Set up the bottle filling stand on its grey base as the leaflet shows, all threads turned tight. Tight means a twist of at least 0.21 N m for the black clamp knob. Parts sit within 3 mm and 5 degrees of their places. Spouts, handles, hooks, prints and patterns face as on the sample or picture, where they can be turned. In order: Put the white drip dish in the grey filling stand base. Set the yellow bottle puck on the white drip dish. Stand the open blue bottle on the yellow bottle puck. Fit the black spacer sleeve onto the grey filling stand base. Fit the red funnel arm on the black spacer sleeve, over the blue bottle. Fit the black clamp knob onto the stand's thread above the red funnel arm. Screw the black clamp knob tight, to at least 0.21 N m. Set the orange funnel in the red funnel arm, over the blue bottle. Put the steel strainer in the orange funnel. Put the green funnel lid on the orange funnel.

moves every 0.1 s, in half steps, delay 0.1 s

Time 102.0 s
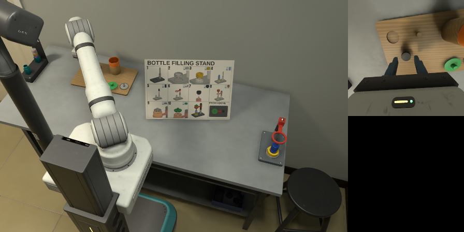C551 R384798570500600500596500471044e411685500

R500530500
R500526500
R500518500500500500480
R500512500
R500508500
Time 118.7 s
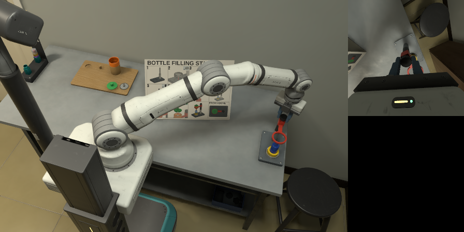C551 R621766458501600499571499430029e534682436

R499500503501590502500
R499500503503560501500
R499500503503544501500
R499500503503542501500
R498500504503542501500
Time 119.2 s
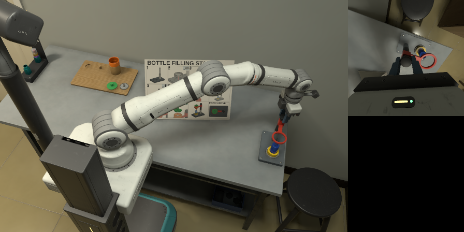C551 R621766458501600499509499400029e534682436

R498500504503546501500
R498500504503570501500
R498500504503600501500
R498500504503616501500
R498500504503620501500
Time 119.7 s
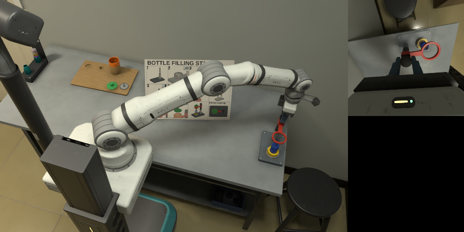C551 R621766458500600499455499410029e534682436

R498500504503620501500
R498500504503620501500
R498500504503620501500
R501500504503622501500
R501500504501622502500
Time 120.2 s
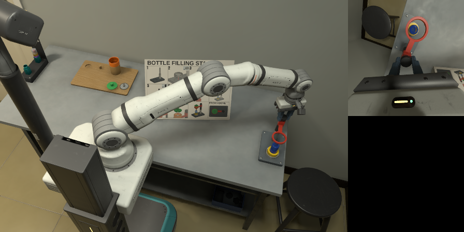C551 R620766458500600499400500493029e534682436

R501500504500616500500
R501500504500590500500
R501500504500560500500
R501500504500544500500
R501500504500540500500
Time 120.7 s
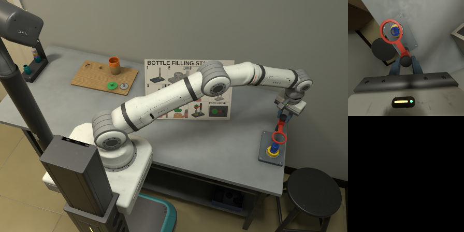C551 R620766458500600499429500570029e534682436

R501500504502542499500
R501500504502538499500
R501500504500526500500
hold
hold
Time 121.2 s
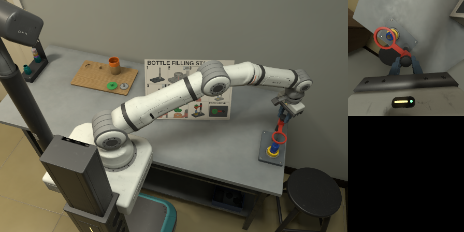C551 R620766458500600500453501588029e534682436

hold
R500500500
hold
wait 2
R500500500500500500510
hold
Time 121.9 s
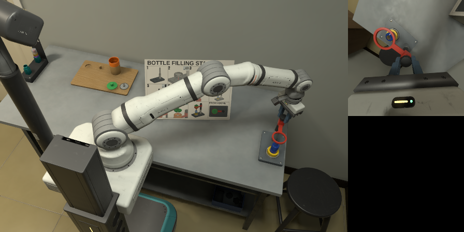C551 R620766458500600500454500589029e534682436

hold
hold
R501500502500482500500
R499500503502440499500
R499500503502402499500
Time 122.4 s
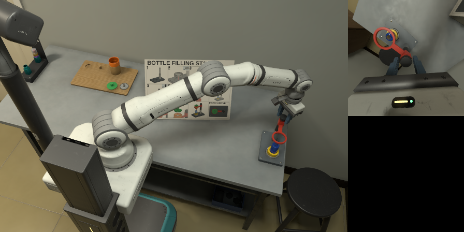C551 R620766458500600500451500587039e534682436

R500498500500384500500
R500500500500382500500
R500500500500382500500
R500498500501382497500
R500498500501380497500
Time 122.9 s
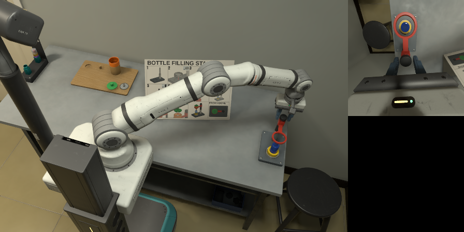C551 R620766458500600500401500511039e534683436

R500500500500380500500
R500500500500380500500
R500500500500382500500
R499498498500382500500
R499500498499382498500
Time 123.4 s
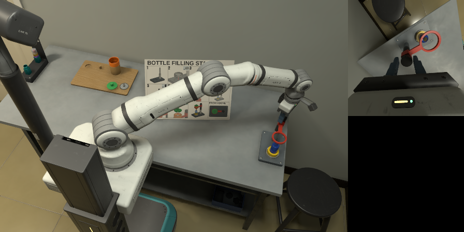C551 R621766458500600500441500419039e534682436

R500500500499380498500
R500500500500380500500
R500500500500382500500
R500500500500382500500
R500498500500382500500
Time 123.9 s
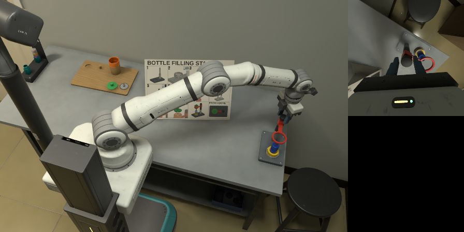C551 R620766458500600500540500408039e534682436

R500500500500380500500
R500500500502380499500
R500500500501382497500
R500498500501382497500
R500500500499382498500
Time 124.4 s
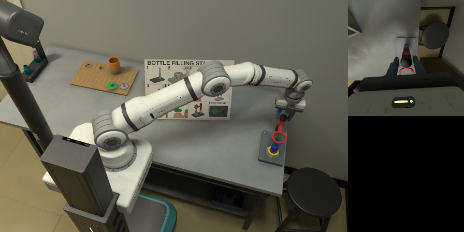C551 R620766458500600500599500488039e534682436

R500500500500380500500
R499500498500380500500
R499500498500382500500
R500500500499382498484
R500498500499382498500
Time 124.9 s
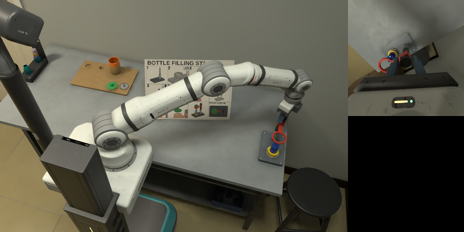C551 R620766458500600500560500580039e534682436

R500498500502398499500
R500500500500440500500
hold
hold
R501500504502548499500
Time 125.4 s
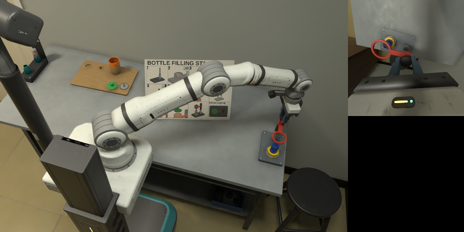C551 R620766458500600499496501600029e534682436

R501500504502594499490
R499500503501618502500
R499500503501620502500
R499500503501622502500
R499500503500616500500
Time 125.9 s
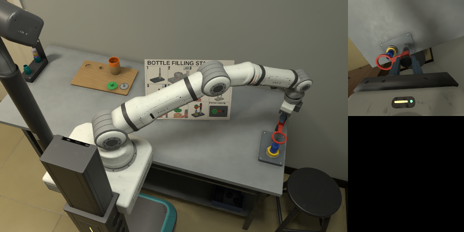C551 R620766458500600500562500578029e534682436

R499500503500590500500
R499500503500562500500
R499500503500546500500
R499500503500542500500
R499500503501542502500
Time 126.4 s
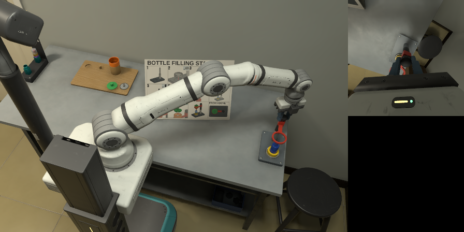C551 R620766458500600499598500519029e534682436

R499500503501546502500
R499500503500572500500
R499500503500600500500
R499500503500616500500
R499500503501616502500
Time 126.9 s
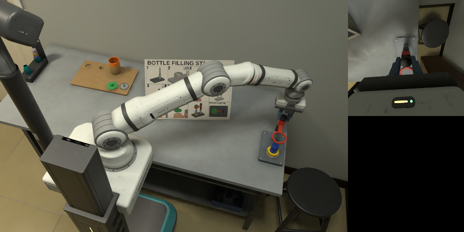C551 R621766458500600499594500465028e534682436

R499500503501590502500
R498500501501562502500
R498500501500546500500
R498500501500542500500
R499500503502540499500
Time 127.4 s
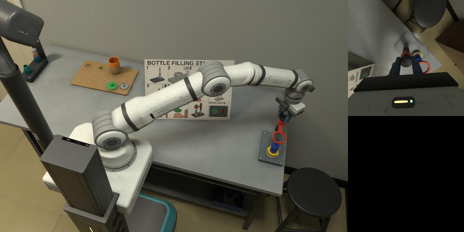C551 R621766458500600499549499413028e534682436

R499500503500546500500
R498500504501572502500
R498500504501600502500
R498500504501616502500
R498500504501620502500
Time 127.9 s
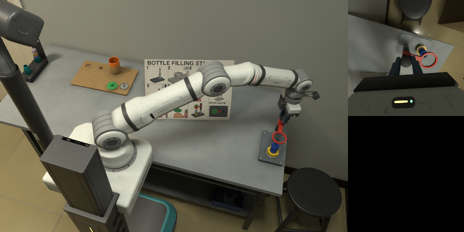C551 R621766458500600499496499400028e534682436

R498500504501620502500
R498500504500620500500
R498500504500622500500
R498500504500622500500
R499500506501622502500
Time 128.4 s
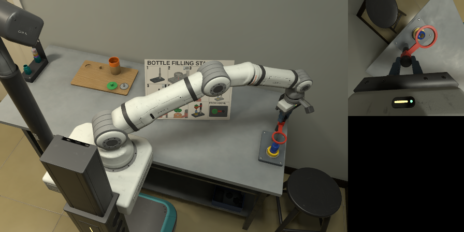C551 R621766458500600499412500453028e534682436

R499500506501620502500
R499500506501620502500
R501500504501620502500
R501500504501622502500
R501500504501614502500
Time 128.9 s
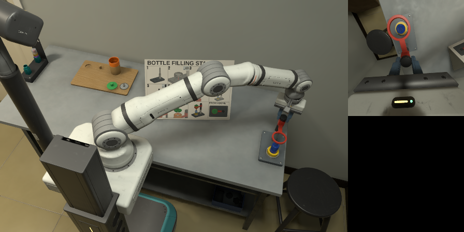C551 R620766458500600499415500552028e534682436

R501500504501574502500
R501500504500532500500
hold
hold
R500500500500500500500
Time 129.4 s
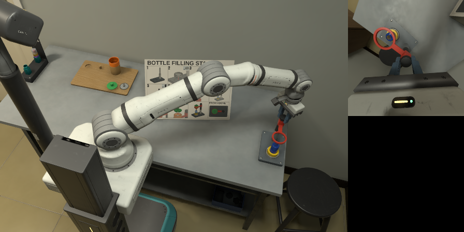C551 R620767458500600499454501589028e534682436

hold
hold
hold
R500500500500500500511
hold
hold
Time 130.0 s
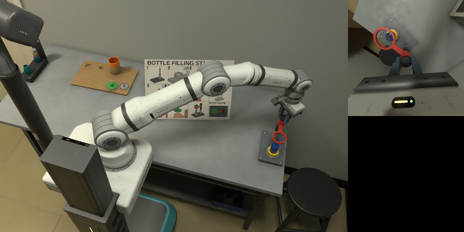C551 R620767458500600499453501588028e534682436

hold
R500500500500498500500
R501500502502464499500
R499500503502418499500
R499498503500390500500
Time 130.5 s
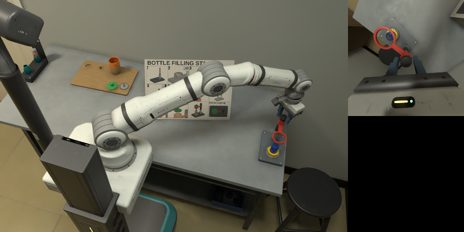C551 R620767458500600500446500584039e534682436

R501498502500382500500
R500500500500382500500
R499500498500382500500
R499498498500382500500
R500500500502380499500
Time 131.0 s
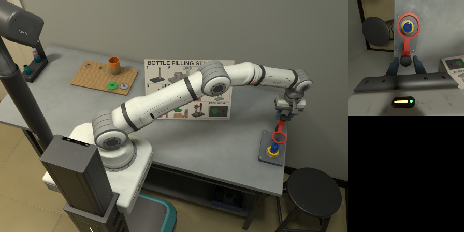C551 R620767458500600500400500500039e534682436

R500500500502380499500
R500500500500382500500
R500498500499382498500
R500500500499382498500
R500498500500382500500
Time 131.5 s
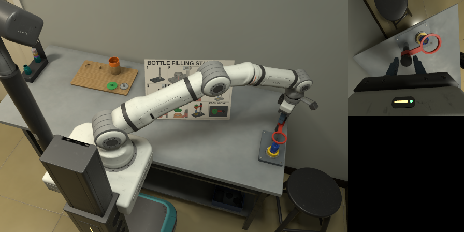C551 R620767458500600500450500414039e534682436

R500500500500382500500
R500502500500380500500
R500500500500380500500
R500498500500382500500
R500500500502382499500
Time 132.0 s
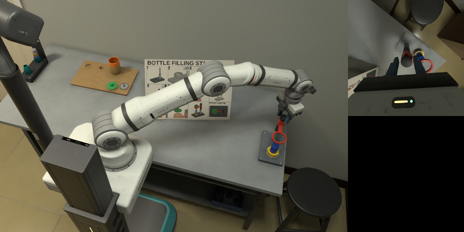C551 R620767458500600500549500413039e534683436

R500500500501382497500
R499498498499382498500
R500498500499382498500
R500500500500380500500
R500500500500380500500
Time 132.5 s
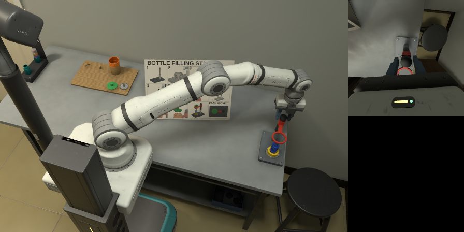C551 R620766458500600500600500498039e534682436

R500500500500382500500
R500500500500382500500
R500500500502382499484
R500500500502382499500
R500498500501384497500
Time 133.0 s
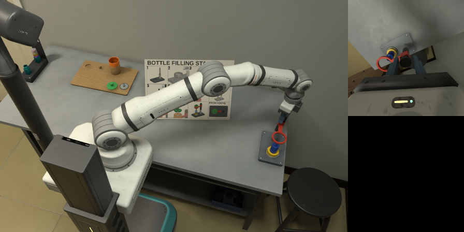C551 R620767458500600500552500585039e534683436

R500500500499418498500
R501498502500462500500
hold
hold
R502500503502542499500
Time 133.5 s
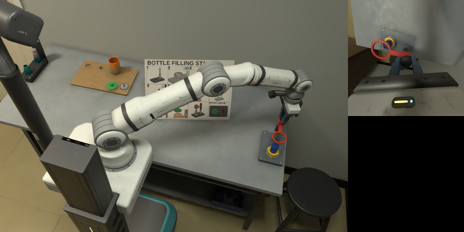C551 R620767458499600500497500600029e534683436

R502500503502582499490
R502500503500604500500
R501500502500600500500
R501500502500578500500
R501498502500554500500
